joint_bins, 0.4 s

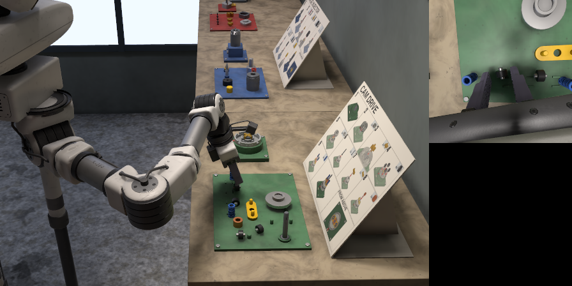R joints 34 89 -82 125 -103 88 64, 647 221 938, 29 15 -95, 45 -89 -1, 32. Torso joints 626. Base. Camera 924 -1001 1734, -23 84 -49, 97 26 -1

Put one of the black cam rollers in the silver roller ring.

128 122 116 129 116 122 129 75 128 128 128 128
